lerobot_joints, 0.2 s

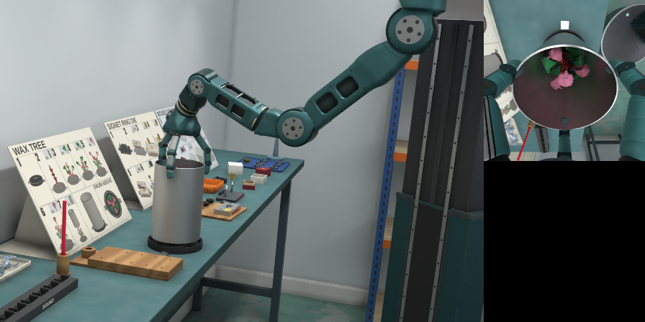R joints 55 39 77 -15 -78 -158, 381 -470 212, 0 1 -100, -20 98 1, 124, tips 0 -70 153, 61 35 153, -61 35 153. Torso joints 826. Base. Camera 1259 1020 570, -58 -80 -19, -82 57 8
{"j1.pos": 54.7, "j2.pos": 38.6, "j3.pos": 76.5, "j4.pos": -14.9, "j5.pos": -78.4, "j6.pos": -157.9, "grip.pos": 84, "thumb_x.pos": 0.0, "thumb_y.pos": -69.9, "thumb_z.pos": 153.2, "index_x.pos": 61.3, "index_y.pos": 35.4, "index_z.pos": 152.5, "middle_x.pos": -60.6, "middle_y.pos": 35.0, "middle_z.pos": 152.8, "t1.pos": 826.3, "forward.pos": 0.0, "left.pos": 0.0, "turn_left.pos": 0.0}

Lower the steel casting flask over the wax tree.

{"j1.pos": 54.7, "j2.pos": 37.9, "j3.pos": 76.4, "j4.pos": -15.0, "j5.pos": -77.4, "j6.pos": -157.6, "grip.pos": 74, "thumb_x.pos": 1.0, "thumb_y.pos": -29.9, "thumb_z.pos": 150.2, "index_x.pos": 8.3, "index_y.pos": 3.4, "index_z.pos": 142.5, "middle_x.pos": -6.6, "middle_y.pos": 8.0, "middle_z.pos": 142.8, "t1.pos": 826.8, "forward.pos": 0.0, "left.pos": 0.0, "turn_left.pos": 0.0}
